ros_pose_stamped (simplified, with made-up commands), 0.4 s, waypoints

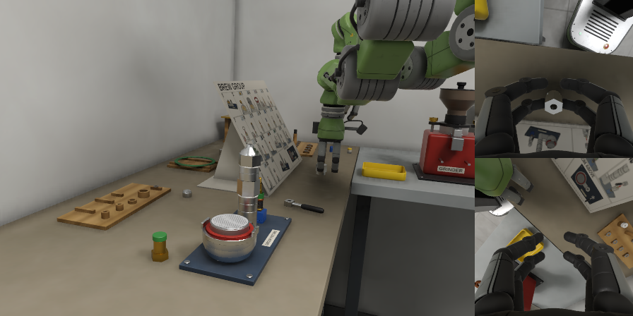R 404 -425 170, 0 0 -100, 90 -43 0, 31, tips 18 -23 146, 18 24 147, -18 24 147, -18 -24 147. L 364 -265 31, 0 -1 -100, -36 93 -1, 16, tips 19 16 131, 18 -16 130, -18 -18 132, -18 19 132. Base. Camera -9 682 287, 57 -79 -22, -81 -59 3
right_pose: {position: {x: 0.4036, y: -0.4246, z: 0.1698}, orientation: {x: -0.846, y: -0.533, z: -0.001, w: 0.000}}
right_gripper: {position: 0.0312}
right_thumb: {thumb_x: 0.0183, thumb_y: -0.0234, thumb_z: 0.1465}
right_index: {index_x: 0.0184, index_y: 0.0238, index_z: 0.1468}
right_middle: {middle_x: -0.0184, middle_y: 0.0236, middle_z: 0.1467}
right_ring: {ring_x: -0.0184, ring_y: -0.0238, ring_z: 0.1468}
left_pose: {position: {x: 0.3638, y: -0.2653, z: 0.0308}, orientation: {x: -0.183, y: 0.983, z: -0.003, w: 0.000}}
left_gripper: {position: 0.0155}
left_thumb: {thumb_x: 0.0185, thumb_y: 0.0157, thumb_z: 0.1306}
left_index: {index_x: 0.0184, index_y: -0.0159, index_z: 0.1304}
left_middle: {middle_x: -0.0184, middle_y: -0.0185, middle_z: 0.1318}
left_ring: {ring_x: -0.0184, ring_y: 0.0186, ring_z: 0.1319}
base: {forward: 0.0000, left: 0.0000, turn_left: 0.000}

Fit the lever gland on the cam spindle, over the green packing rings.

right_pose: {position: {x: 0.4037, y: -0.4246, z: 0.1698}, orientation: {x: -0.846, y: -0.533, z: -0.001, w: 0.000}}
right_gripper: {position: 0.0313}
right_thumb: {thumb_x: 0.0182, thumb_y: -0.0236, thumb_z: 0.1465}
right_index: {index_x: 0.0184, index_y: 0.0237, index_z: 0.1470}
right_middle: {middle_x: -0.0184, middle_y: 0.0233, middle_z: 0.1466}
right_ring: {ring_x: -0.0184, ring_y: -0.0237, ring_z: 0.1468}
left_pose: {position: {x: 0.3624, y: -0.2498, z: 0.0413}, orientation: {x: -0.193, y: 0.981, z: -0.001, w: -0.001}}
left_gripper: {position: 0.0157}
left_thumb: {thumb_x: 0.0185, thumb_y: 0.0156, thumb_z: 0.1306}
left_index: {index_x: 0.0184, index_y: -0.0162, index_z: 0.1306}
left_middle: {middle_x: -0.0184, middle_y: -0.0075, middle_z: 0.1268}
left_ring: {ring_x: -0.0184, ring_y: 0.0075, ring_z: 0.1257}
base: {forward: 0.0000, left: -0.0001, turn_left: 0.000}
